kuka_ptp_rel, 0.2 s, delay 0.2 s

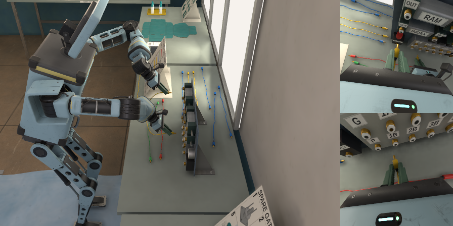R joints 114 9 -127 96 41 -62 114, 565 -39 58, 65 -1 -76, -1 -100 0, 12. L joints 126 32 -108 117 55 -74 94, 543 113 232, 64 0 -77, 0 -100 0, 12. Torso joints 446. Base. Camera 536 -1388 1218, 2 80 -61, 100 -1 1

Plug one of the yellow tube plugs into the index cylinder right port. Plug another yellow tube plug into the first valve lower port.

R: PTP_REL {A1 -0.17, A2 0.20, A3 0.43, A4 -1.64, A5 0.55, A6 1.01, A7 -1.64}
R: GRIP(0.0)
L: PTP_REL {A1 0.03, A2 0.08, A3 0.03, A4 -0.08, A5 0.04, A6 0.06, A7 -0.15}
L: GRIP(0.0)
